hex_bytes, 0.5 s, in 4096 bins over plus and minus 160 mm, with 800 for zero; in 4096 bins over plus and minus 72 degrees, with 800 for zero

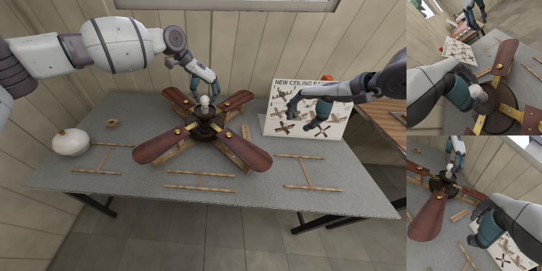R 340 345 379, 0 100 1, -38 -1 93, 43, tips 21 26 153, 34 90 154, 9 90 155. L 5 382 564, 0 100 1, -100 0 2, 36, tips 22 -31 153, 34 -88 155, 9 -87 154. Base. Camera 620, 0 75 67, 100 0 0

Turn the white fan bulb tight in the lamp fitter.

800800800800800800A2A8008008008008008008008008007E67F47F87FD7F5D87D397FF80E8027FC7F48018037F1801800800800
